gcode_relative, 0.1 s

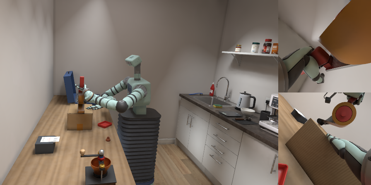R 421 37 106, 43 11 -89, 87 22 45, 25, tips 47 87 62, 23 121 81, 4 129 86. L 585 117 383, 90 -41 16, 44 79 -43, 0, tips -12 -20 95, 16 -26 67, 5 -28 67. Base. Camera 530 1842 733, -27 -94 -21, -96 26 9

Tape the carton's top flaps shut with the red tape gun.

T1 G91 G1 X0.0 Y0.0 Z0.0 A0.0 B0.0 C0.0 S10.2
T1 M100 (middle) 0.7 -1.0 0.8
T2 G91 G1 X0.1 Y17.0 Z1.8 A-4.2 B0.0 C0.0 S0.0
